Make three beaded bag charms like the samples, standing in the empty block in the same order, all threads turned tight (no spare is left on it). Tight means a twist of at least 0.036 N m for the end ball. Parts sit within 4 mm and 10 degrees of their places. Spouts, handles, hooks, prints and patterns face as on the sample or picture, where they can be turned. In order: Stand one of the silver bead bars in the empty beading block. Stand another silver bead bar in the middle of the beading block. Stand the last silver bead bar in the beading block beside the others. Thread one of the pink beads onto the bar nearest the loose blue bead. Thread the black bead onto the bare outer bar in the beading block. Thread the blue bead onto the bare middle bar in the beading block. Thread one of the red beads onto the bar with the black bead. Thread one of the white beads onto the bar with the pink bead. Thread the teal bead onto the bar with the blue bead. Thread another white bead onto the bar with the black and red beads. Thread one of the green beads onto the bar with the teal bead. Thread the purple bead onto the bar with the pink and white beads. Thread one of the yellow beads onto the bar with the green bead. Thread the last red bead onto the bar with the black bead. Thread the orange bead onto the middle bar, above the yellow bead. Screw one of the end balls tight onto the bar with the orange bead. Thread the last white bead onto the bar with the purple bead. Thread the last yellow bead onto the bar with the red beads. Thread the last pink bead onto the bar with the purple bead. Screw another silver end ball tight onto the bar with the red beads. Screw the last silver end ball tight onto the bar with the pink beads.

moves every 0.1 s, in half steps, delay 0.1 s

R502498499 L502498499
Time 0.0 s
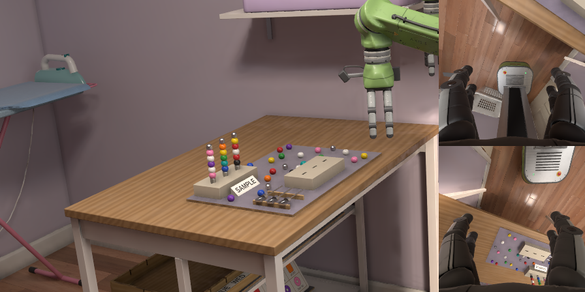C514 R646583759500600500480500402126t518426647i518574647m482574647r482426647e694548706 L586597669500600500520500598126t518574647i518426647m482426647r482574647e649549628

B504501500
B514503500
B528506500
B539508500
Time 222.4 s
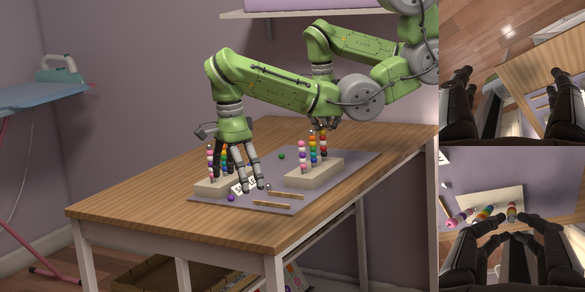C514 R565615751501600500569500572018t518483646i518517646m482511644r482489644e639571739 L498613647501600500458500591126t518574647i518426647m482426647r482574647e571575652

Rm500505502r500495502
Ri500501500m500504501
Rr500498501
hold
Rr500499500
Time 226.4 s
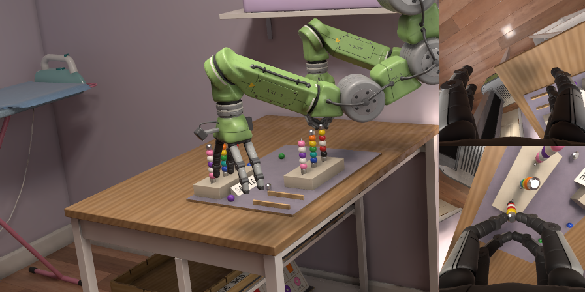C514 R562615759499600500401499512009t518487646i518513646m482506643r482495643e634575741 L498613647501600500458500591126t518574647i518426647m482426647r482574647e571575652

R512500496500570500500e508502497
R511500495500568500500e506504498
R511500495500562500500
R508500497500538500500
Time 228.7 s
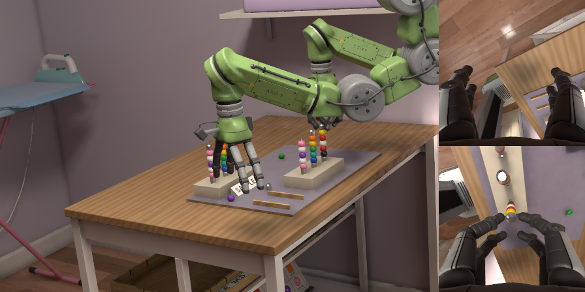C514 R565616757500600501430499571022t518481646i518519646m482517646r482483646e637577740 L498613647501600500458500591126t518574647i518426647m482426647r482574647e571575652

hold
R495480496500498500500
R482462488500490500500
R451460473500472500500
R426472459500452500500e436464499
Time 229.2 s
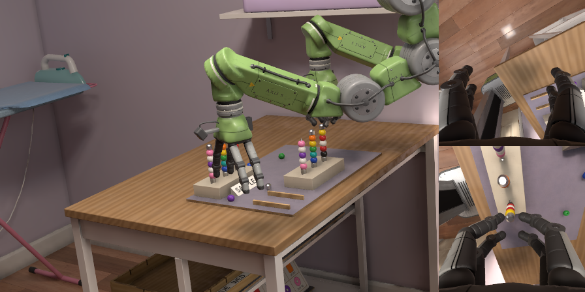C514 R563612756500600501428499569022t518481646i518519646m482519646r482481646e635574740 L498613647501600500458500591126t518574647i518426647m482426647r482574647e571575652

R415490453500432500500e428468495
R415506453498420501500e431480493
R417522453498416501500e434490491
R421528456500414503500e436490489
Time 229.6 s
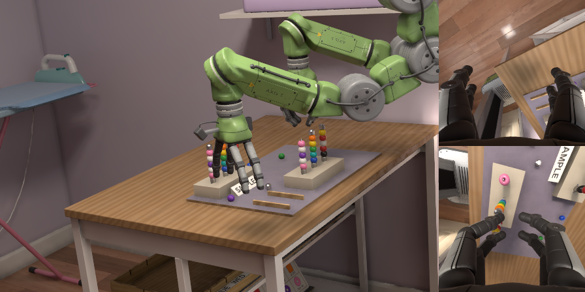C514 R549609749501600501408500538022t518481646i518519646m482519646r482481646e620568740 L498613647501600500458500591126t518574647i518426647m482426647r482574647e571575652

R425536458500414503500
R428542461498414504500
R432552463498414504500
R436562465500416503500
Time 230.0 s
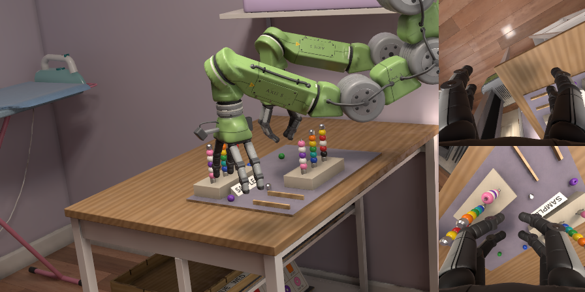C514 R530617738501600501405501470022t518481646i518519646m482519646r482481646e606565737 L498613647501600500458500591126t518574647i518426647m482426647r482574647e571575652

R443576469500424503500
R454586474500438503500
R473578483498460504500
R487558492498480504500
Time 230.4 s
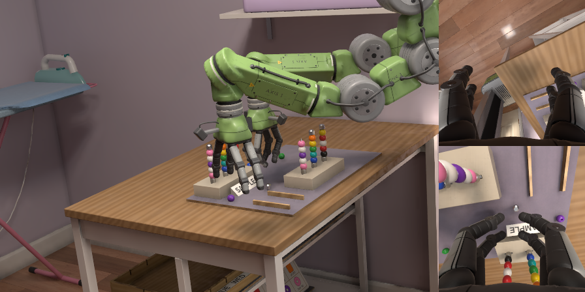C514 R517632732501600501434501425022t518481646i518519646m482519646r482481646e594565734 L498613647501600500458500591126t518574647i518426647m482426647r482574647e571575652

R497532500
hold
R504502502
hold
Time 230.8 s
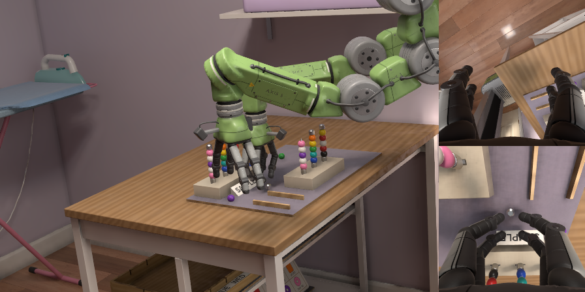C514 R515640731500600500441500420022t518481646i518519646m482519646r482481646e592566734 L498613647501600500458500591126t518574647i518426647m482426647r482574647e571575652

hold
hold
R502510503
R501522504502500499500t500503500i500498500m500498500r500502500
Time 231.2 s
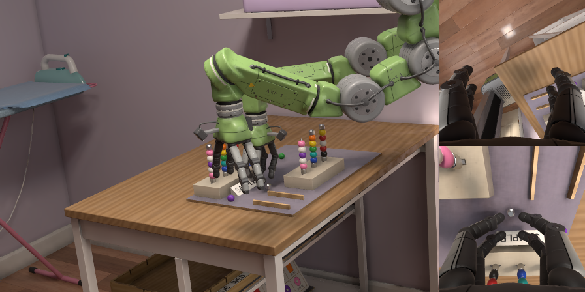C514 R515641731499600500440499420022t518481646i518519646m482519646r482481646e592567734 L498613647501600500458500591126t518574647i518426647m482426647r482574647e571575652

R502530503t500505500i500496500m500496500r500504500
R501528502r500504500
R503516500t500501500i500499500m500499500r500501500
Rt501504498i500494498m500494498r500506498
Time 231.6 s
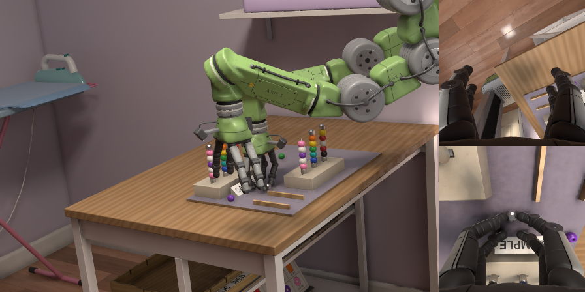C514 R515647731500600500440501420015t518485647i518516646m482516646r482484646e591567734 L498613647501600500458500591126t518574647i518426647m482426647r482574647e571575652

Rt500507498i500490497m500490497r500510497
R503500500t500507498
Rt500505499i500493498m500496499r500504499
Rt500504499i500494498
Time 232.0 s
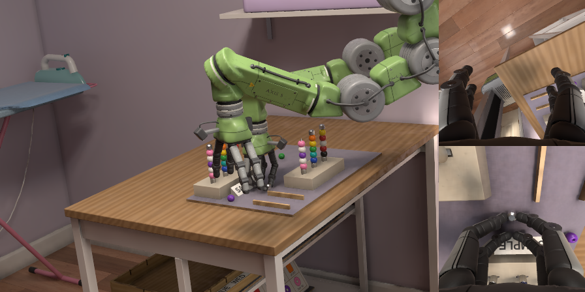C514 R515647731500600500440500420011t518487646i518514646m482507644r482492644e591567734 L498613647501600500458500591126t518574647i518426647m482426647r482574647e571575652

Rt500503499i500495499m500502501r500498501
Rt500504498i500494498m500501500r500499500
Rt500505498i500493498m500499500r500501500
Rt500506498i500492497m500498499r500502499
R503496500t500504499i500495498m500501500r500499500
